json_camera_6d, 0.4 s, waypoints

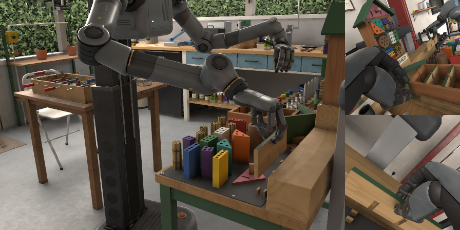R 250 55 820, 24 96 15, 77 -9 -63, 5, tips 16 35 124, 24 57 125, 6 57 124, -13 41 58. L 446 -197 1368, -24 95 -19, -18 14 97, 10, tips 17 -34 123, 25 -60 124, 6 -60 125, -14 -60 121. Base. Camera 441, -3 -96 -29
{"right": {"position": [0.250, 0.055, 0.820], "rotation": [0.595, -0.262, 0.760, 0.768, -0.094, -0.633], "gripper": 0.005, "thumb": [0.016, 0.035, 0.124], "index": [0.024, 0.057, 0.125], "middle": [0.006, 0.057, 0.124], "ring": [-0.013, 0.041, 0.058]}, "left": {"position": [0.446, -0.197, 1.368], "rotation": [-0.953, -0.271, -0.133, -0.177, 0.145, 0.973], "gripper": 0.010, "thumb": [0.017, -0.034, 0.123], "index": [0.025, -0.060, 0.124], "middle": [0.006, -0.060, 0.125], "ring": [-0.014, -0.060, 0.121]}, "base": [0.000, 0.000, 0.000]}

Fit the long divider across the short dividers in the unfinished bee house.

{"right": {"position": [0.261, -0.011, 0.853], "rotation": [0.570, -0.267, 0.777, 0.785, -0.102, -0.611], "gripper": 0.000, "thumb": [0.018, 0.046, 0.120], "index": [0.023, 0.050, 0.123], "middle": [0.006, 0.053, 0.122], "ring": [-0.013, 0.042, 0.057]}, "left": {"position": [0.446, -0.197, 1.368], "rotation": [-0.953, -0.271, -0.134, -0.177, 0.145, 0.973], "gripper": 0.010, "thumb": [0.016, -0.034, 0.124], "index": [0.024, -0.060, 0.125], "middle": [0.006, -0.060, 0.125], "ring": [-0.014, -0.060, 0.121]}, "base": [0.000, 0.000, 0.000]}
